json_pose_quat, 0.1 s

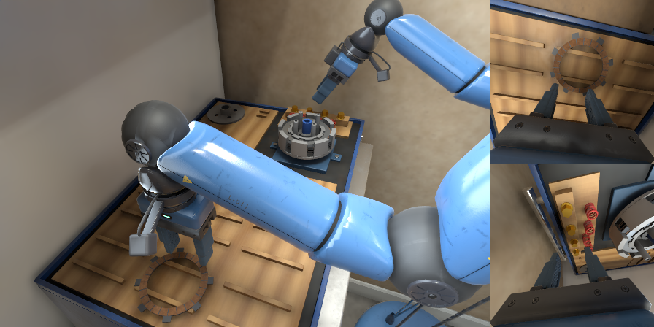R 518 -200 87, 48 13 -87, -25 97 0, 46. L 480 334 59, 2 0 -100, 97 25 2, 52. Base. Camera 208 501 476, 49 -59 -64, -80 -60 -6
{"right": {"position": [0.518, -0.200, 0.087], "rotation": [0.257, -0.122, 0.958, 0.035], "gripper": 0.046}, "left": {"position": [0.480, 0.334, 0.059], "rotation": [0.007, 0.614, 0.789, 0.005], "gripper": 0.052}, "base": [0.000, 0.000, 0.000]}

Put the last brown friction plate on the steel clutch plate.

{"left": {"position": [0.480, 0.365, 0.050], "rotation": [0.000, 0.614, 0.790, 0.002]}}
